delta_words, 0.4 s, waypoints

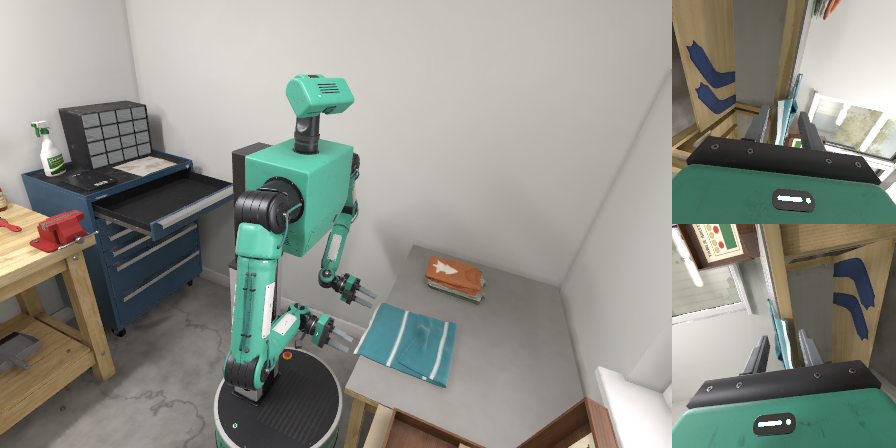R 135 937 888, 90 16 -40, -15 99 6, 44. L 242 938 1131, 90 16 -39, 15 -99 -7, 44. Base. Camera 1740, 5 47 88, 99 -10 0

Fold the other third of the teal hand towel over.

R right 33 down 6 near 15 tipnear 1 ccw 1 tipright 2 L right 32 down 7 near 14 tipnear 2 tipright 2 open 1 B500500500
